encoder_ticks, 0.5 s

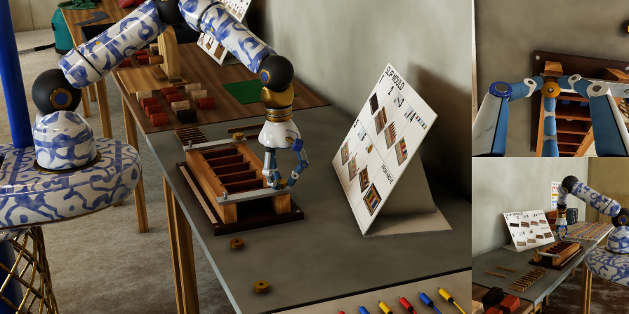R joints -15 56 -57 90 51 64 140, 542 -187 950, 0 0 -100, -96 26 0, 26, tips 0 -20 145, 18 10 145, -20 10 146. Torso joints 595. Base. Camera 257 -1726 1638, 11 92 -37, 99 -15 -7
1880,2687,1395,3071,2633,2771,3638,26,0,-20,145,18,10,145,-20,10,146,595,0,0,2048

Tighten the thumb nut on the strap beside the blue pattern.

1936,2628,1506,3070,2525,2716,3076,41,0,-27,146,25,15,146,-25,13,146,594,0,0,2048
